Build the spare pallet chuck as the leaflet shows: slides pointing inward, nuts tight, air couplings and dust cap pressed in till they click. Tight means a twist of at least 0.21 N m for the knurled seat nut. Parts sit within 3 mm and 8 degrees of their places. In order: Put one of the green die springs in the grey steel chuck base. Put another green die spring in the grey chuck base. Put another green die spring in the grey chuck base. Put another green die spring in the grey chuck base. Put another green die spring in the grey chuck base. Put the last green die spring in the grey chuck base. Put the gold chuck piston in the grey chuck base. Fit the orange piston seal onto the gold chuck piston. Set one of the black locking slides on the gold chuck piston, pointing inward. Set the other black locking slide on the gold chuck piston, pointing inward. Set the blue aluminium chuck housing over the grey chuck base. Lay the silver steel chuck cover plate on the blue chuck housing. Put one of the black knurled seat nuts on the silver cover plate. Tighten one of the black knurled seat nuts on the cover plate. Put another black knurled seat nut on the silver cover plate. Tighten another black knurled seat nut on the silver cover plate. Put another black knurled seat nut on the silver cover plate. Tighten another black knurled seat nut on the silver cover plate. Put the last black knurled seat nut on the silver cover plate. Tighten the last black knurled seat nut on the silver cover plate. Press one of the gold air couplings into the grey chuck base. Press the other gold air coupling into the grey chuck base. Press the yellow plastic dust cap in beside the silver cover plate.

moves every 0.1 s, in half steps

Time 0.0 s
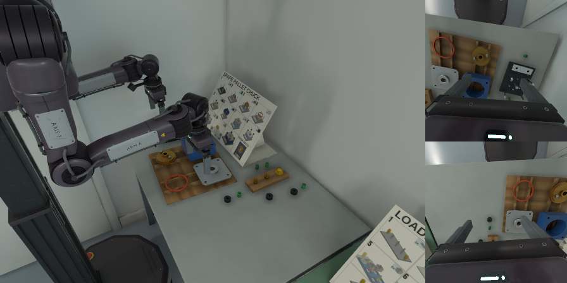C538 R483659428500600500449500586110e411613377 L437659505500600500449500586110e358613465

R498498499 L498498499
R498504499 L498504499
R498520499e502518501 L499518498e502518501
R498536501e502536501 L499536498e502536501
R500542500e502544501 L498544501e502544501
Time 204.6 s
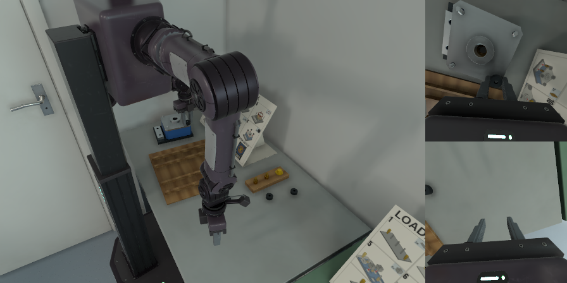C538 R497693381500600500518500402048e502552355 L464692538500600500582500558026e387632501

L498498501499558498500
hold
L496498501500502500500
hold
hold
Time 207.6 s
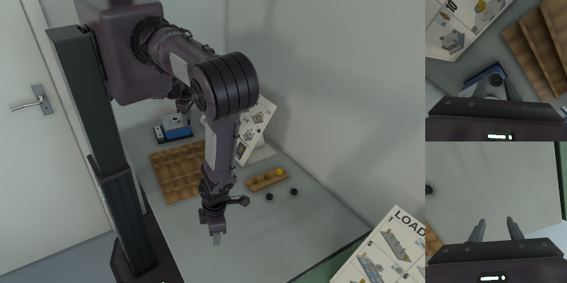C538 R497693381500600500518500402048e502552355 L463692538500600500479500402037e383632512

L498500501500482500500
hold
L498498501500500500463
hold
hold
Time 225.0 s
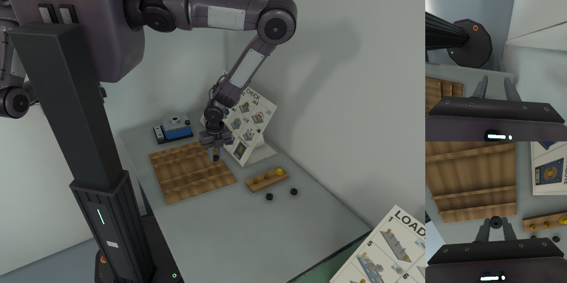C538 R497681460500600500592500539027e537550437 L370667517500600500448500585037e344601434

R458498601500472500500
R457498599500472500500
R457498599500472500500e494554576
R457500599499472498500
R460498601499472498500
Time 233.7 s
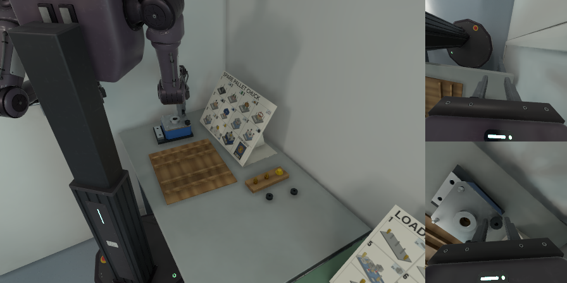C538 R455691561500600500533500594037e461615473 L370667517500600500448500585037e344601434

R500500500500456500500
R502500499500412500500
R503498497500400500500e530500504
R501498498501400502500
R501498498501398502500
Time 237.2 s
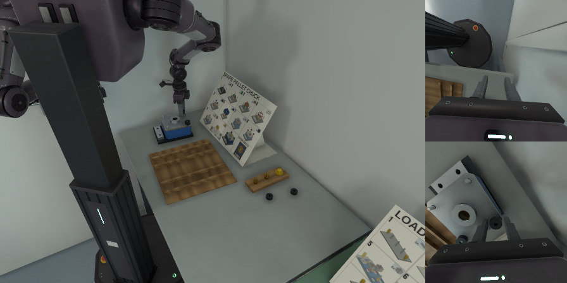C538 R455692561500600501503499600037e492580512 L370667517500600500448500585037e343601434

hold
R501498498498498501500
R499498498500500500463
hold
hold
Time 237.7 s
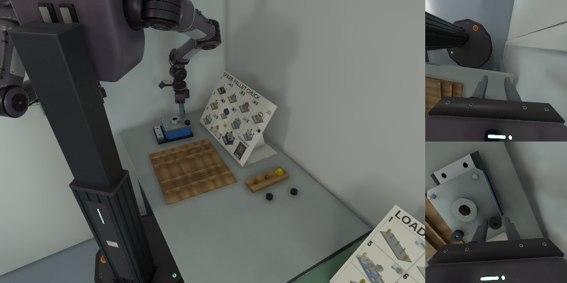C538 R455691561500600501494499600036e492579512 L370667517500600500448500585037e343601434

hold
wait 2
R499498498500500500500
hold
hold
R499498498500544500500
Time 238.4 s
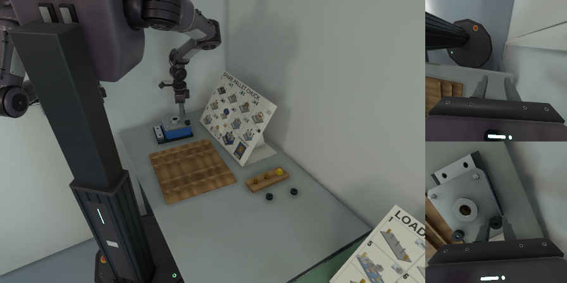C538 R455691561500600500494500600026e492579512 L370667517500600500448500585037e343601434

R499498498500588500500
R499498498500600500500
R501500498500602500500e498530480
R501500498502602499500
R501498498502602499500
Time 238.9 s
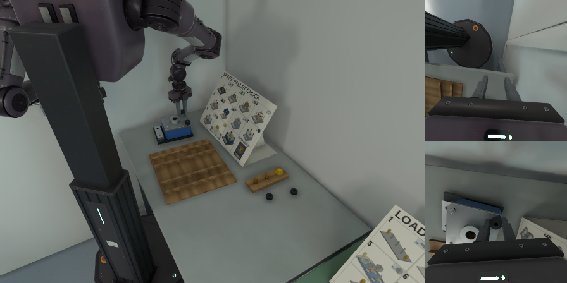C538 R455691561500600500582500557025e492586508 L370667517500600500448500585037e343601433

R499498498500602500500
R499498498500602500500
R499498498502602499500
R499498498502600499500
R499498498502600499500
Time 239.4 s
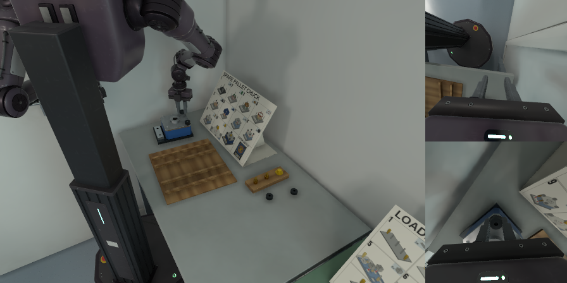C538 R455692561500600500593500464025e491593502 L370667517500600500448500585037e343601433

R499498498502602499500
R499498498500602500500
R499498498500602500500
R498498499502602499500
R498498499502602499500
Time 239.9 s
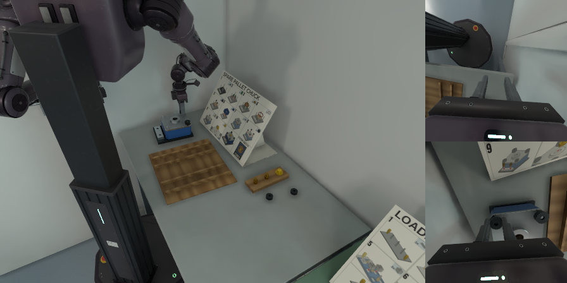C538 R455692561500600500531500405025e489599497 L370667517500600500448500585037e343601433

R498498499500602500500e478526475
R498498499501602502500
R498498499502602499500
R498498499502600499500
R498498499502600501500
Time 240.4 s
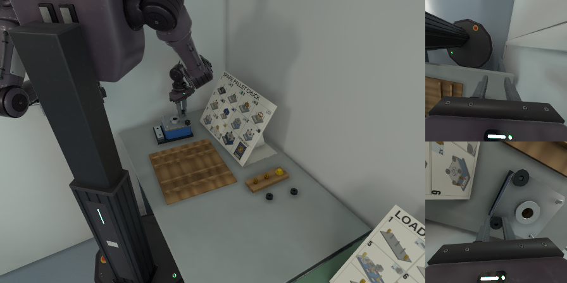C538 R455692561500600500430500428025e483606489 L370667517500600500448500585037e343601433

R498498501502602501500
R498498501502602499500
R498498501502602499500
R498498501502600499500
R498498501502600499500
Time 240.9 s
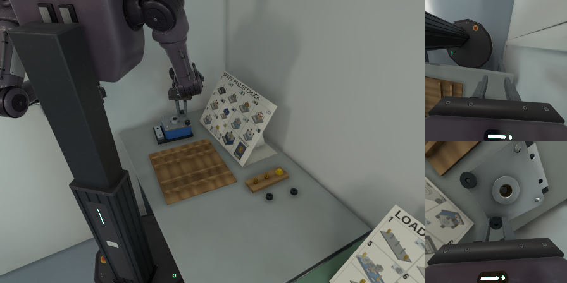C538 R455692561500600500400500509025e475612481 L370667517500600500448500585037e344601434

R498498501502602499500
R500498500502602499500
R500498500502600499500
R500498500502600499500
R500498500502600499500
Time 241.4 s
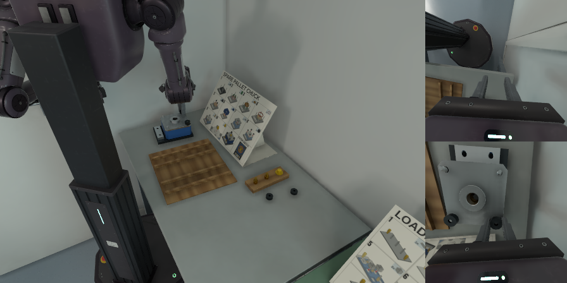C538 R455692561500600500461500592025e467615475 L370667517500600500448500585037e344601434

R500498500502602499500
R500498500502602499500
R499496498502594499512
R499496498500556500500
R499496498500518500500
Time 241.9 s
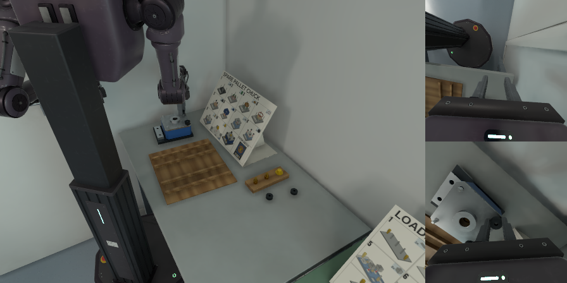C538 R455692561500600500534500594025e461615473 L370667517500600500448500585037e344601434

hold
hold
hold
hold
hold
hold
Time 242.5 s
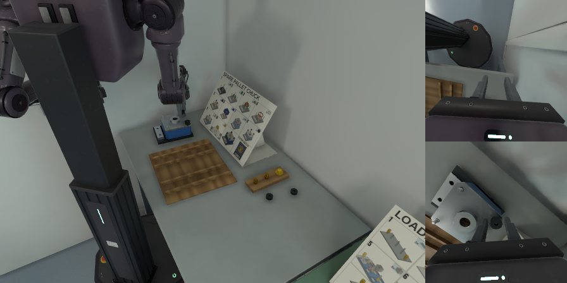C538 R455691561500600500534500594037e461615474 L370667517500600500448500585037e344601434

R501500498500456500500
R501500498500412500500e528500503
R501498498500400500500
R501498498501398502500
R502498499501398502500
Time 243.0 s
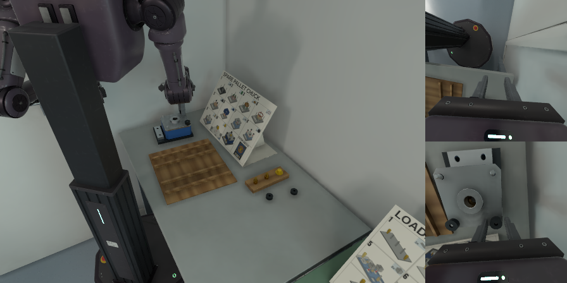C538 R455692561500600500454500589037e466615474 L370667517500600500448500585037e344601434

R499498498500400500500
R499498498500400500500
R499500498500400500500
R501500498500400500500e532484533
R502498499498398501500
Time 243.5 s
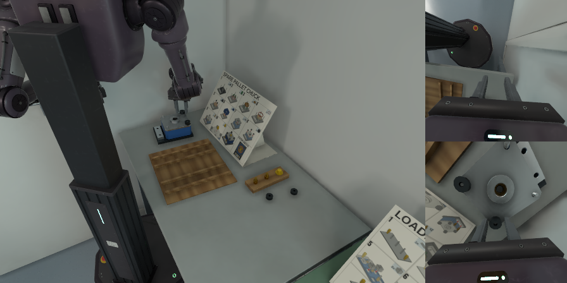C538 R454692561500600501402500521037e474613479 L370667517500600500448500585037e344601434

R502498499498400501500
R499498498500400500500
R499498498500400500500
R501498498500400500500
R501498498500400500500
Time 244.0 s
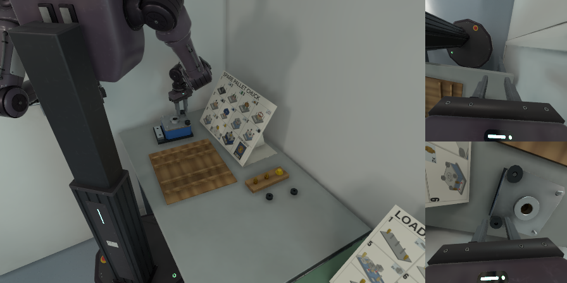C538 R455692561500600501428501430037e482607488 L370667517500600500448500585037e343601434

R499498498498400501500
R499498498498400501500
R499498498500398500500
R501498498500398500500
R499498498500400500500
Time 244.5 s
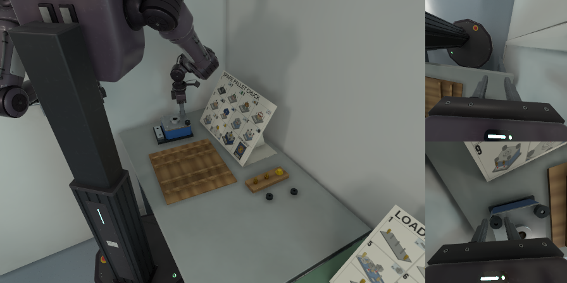C538 R455692561500600500527500404037e488600496 L370667517500600500448500585037e343601434

R499498498500400500500
R499498498500398500500
R500498500500398500500
R499498498500400500500
R499498498500400500500
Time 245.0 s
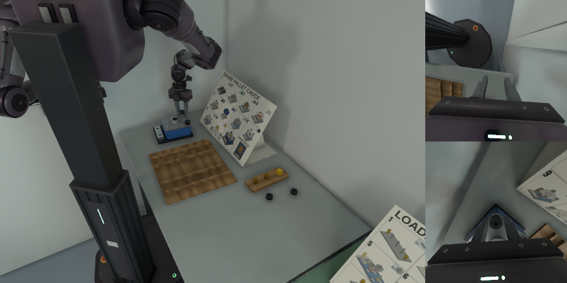C538 R455692561500600500595500469037e491593502 L370667517500600500448500585037e343601434

R499498498500398500500
R499498498500398500500
R499498498500400500500
R500498500500400500500
R499498498500398500500
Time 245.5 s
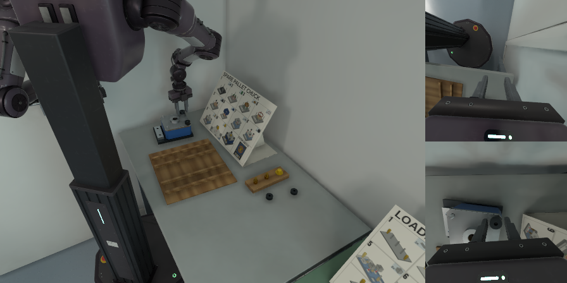C538 R455692561500600500579499562037e492587507 L370667517500600500448500585037e343601434

R499498498500398500500
R499498498500398500500
R499498498500400500500
R499498498500406500500
R499498498500442500500
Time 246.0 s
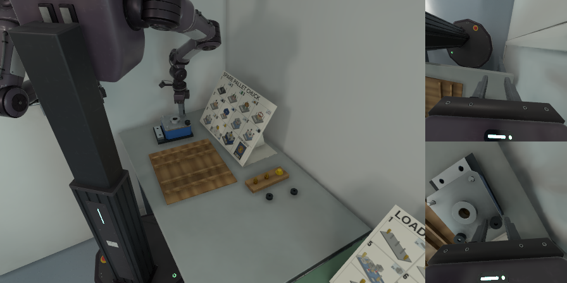C538 R455692561500600500504500600037e492580512 L370667517500600500448500585037e343601433

R499498498500482500500
hold
R501498498500500500463
hold
hold
hold
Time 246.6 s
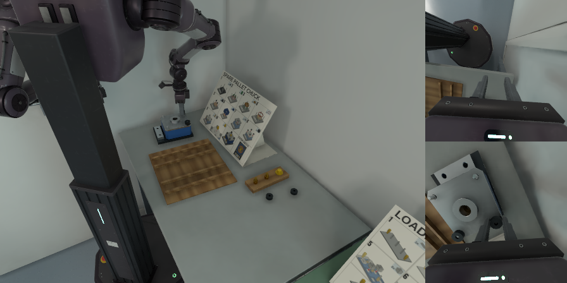C538 R455692561500600500495500600028e492579513 L370667517500600500448500585037e343601433

hold
hold
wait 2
R499498498500544500500
R499498498500588500500
R499498498500602500500e500532479
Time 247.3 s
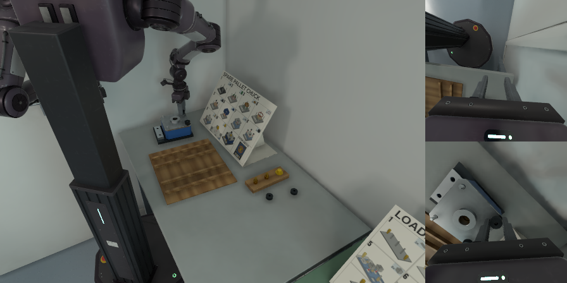C538 R455692561500600500528500596027e492581511 L370667517500600500448500585037e343601434

R499498498500602500500
R499498498501602502500
R499498498500600500500
R499498498500600500500
R499498498502602499500
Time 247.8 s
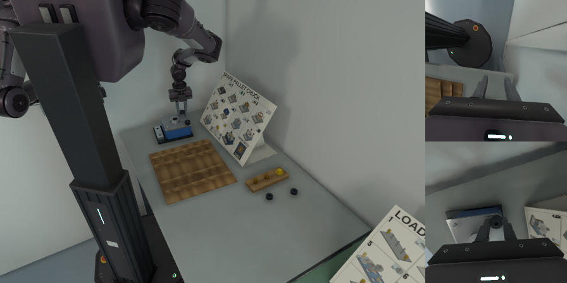C538 R455692561500600500598500520027e492589506 L370667517500600500448500585037e344601433

R499498498502602499500
R499498498502602499500
R499498498500602500500
R499498498501602502500
R499498498502602501500
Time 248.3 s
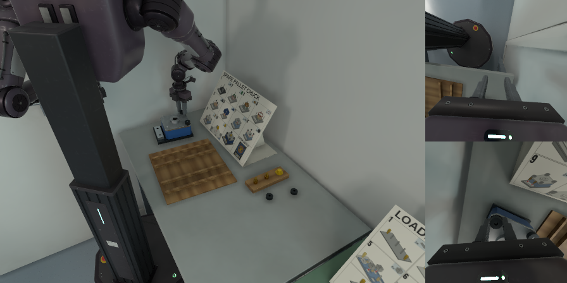C538 R455692561500600500578500437027e490595500 L370667517500600500448500585037e344601433

R499498498502602499500
R499498498500600500500
R499498498501600502500
R499498498501602502500
R499498498500602500500
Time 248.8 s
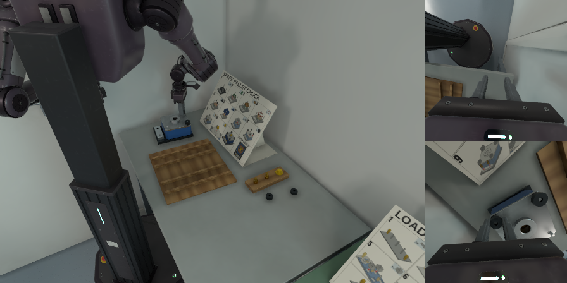C538 R455692561500600500481500402027e487602494 L370667517500600500448500585037e344601433

R499498498500600500500e474526474
R499496498502602499500
R499496498502602499500
R499496498500600500500
R499496498500600500500
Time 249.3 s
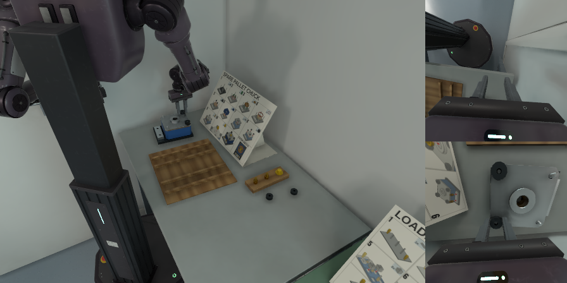C538 R455692561500600500412500453027e480609486 L370667517500600500448500585037e344601433

R499496498502602499500
R499496498502602499500
R499496498500600500500
R499496498501600502500
R499496498501602502500
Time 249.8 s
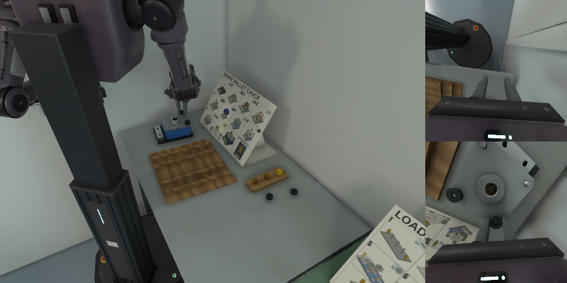C538 R455692561500600500417500556027e472614478 L370667517500600500448500585037e344601433

R499496498500600500500
R499496498502600499500
R499496498502602499500
R498496499501602502500
R498496499501600502500
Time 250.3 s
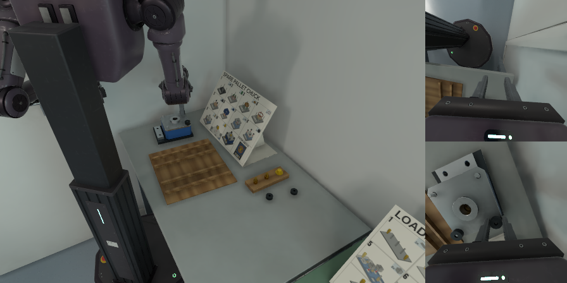C538 R455692561500600500501500600027e464615474 L370667517500600500448500585037e344601433

R499496498502592499510
R499496498502556499500
R499496498500518500500
hold
hold
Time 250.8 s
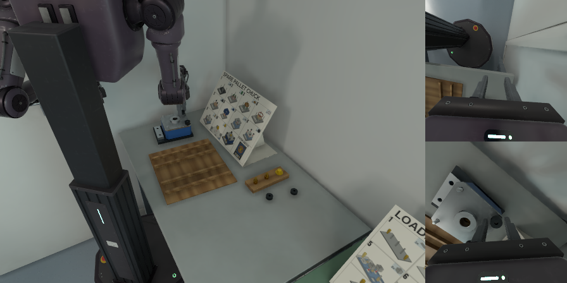C538 R455691561500600500536500593037e461615473 L370667517500600500448500585037e344601433

hold
hold
hold
hold
R499498498502458499500
R499498498500414500500e526498503
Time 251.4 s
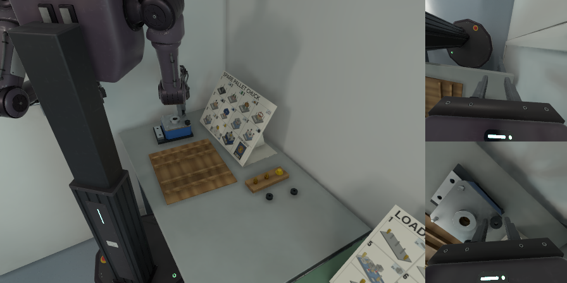C538 R455691561500600500522500597037e462615473 L370667517500600500448500585037e344601434

R501500498500398500500
R502500499501398502500
R502498499500398500500
R501498498500400500500
R499498498498400501500
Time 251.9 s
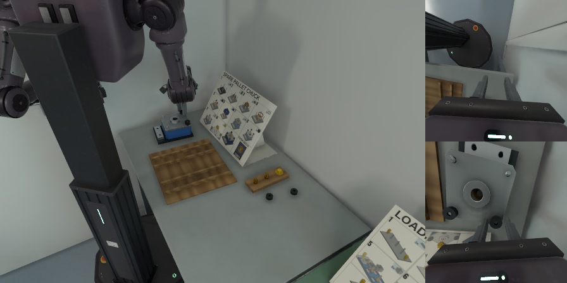C538 R455692561501600501439500579037e469614476 L370667517500600500448500585037e344601434

R499498498498400501500
R499498498500398500500e531484531
R499498498500398500500
R502498499500400500500
R501500498498400501500
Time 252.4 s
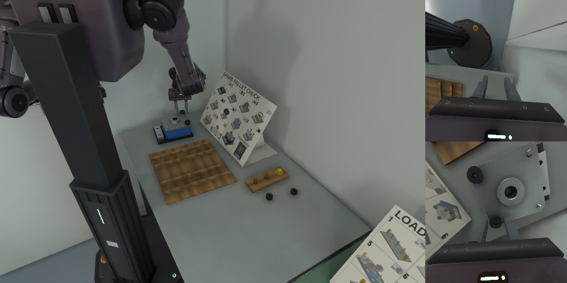C538 R455692561501600501400501492037e477610483 L370667517500600500448500585037e343601434

R499498498498400501500
R499498498500400500500
R499498498500400500500
R501498498500400500500
R501498498500400500500
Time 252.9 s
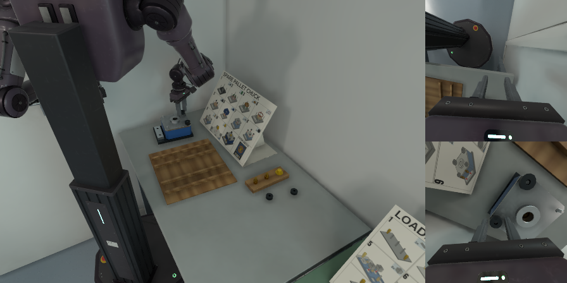C538 R455692561500600501459501409037e485604491 L370667517500600500448500585037e343601434

R499498498498398501500
R500498500500398500500
R499498498500400500500
R499498498500400500500
R501498498500400500500
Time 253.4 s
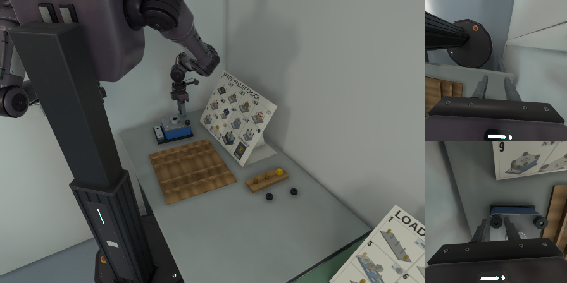C538 R455692561500600500553500415037e489597498 L370667517500600500448500585037e343601434

R499498498500400500500
R498498499500398500500
R499498498500398500500
R499498498500400500500
R499498498500400500500
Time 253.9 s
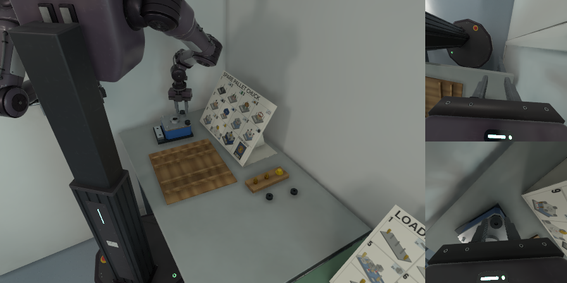C538 R455692561500600500600500497037e492591504 L370667517500600500448500585037e343601434

R499498498500398500500
R500498500500398500500
R500496500500398500500
R499496498500398500500
R499498496500400500500
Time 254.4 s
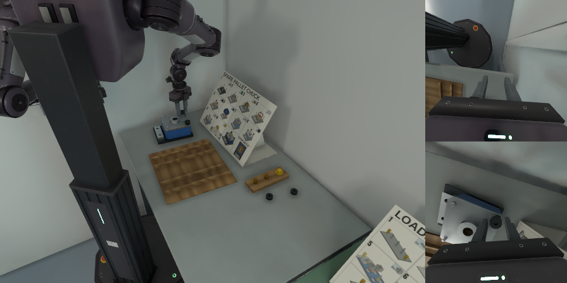C538 R455691561500600500558500582037e492584509 L370667517500600500448500585037e343601434

R499500496500400500500
R499498498500406500500
R502498499500442500500
R502498499500482500500
R501498496500498500500
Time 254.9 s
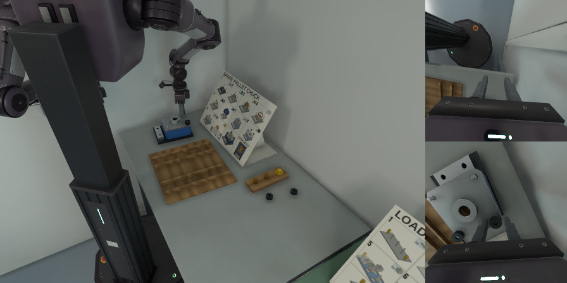C538 R455692561500600500497500600037e492579513 L370667517500600500448500585037e343601434

R499498498500500500463
hold
hold
hold
hold
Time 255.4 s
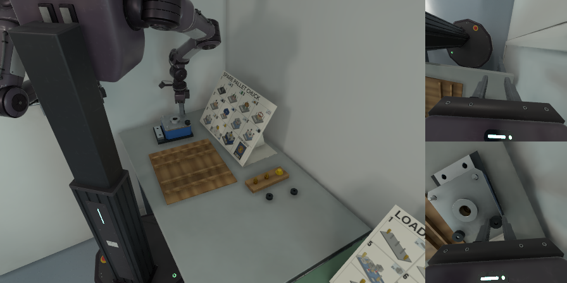C538 R455692561500600500497500600026e492579513 L370667517500600500448500585037e343601433

hold
hold
hold
R499498498502546499500
R499498498502590499500
R499498498500602500500
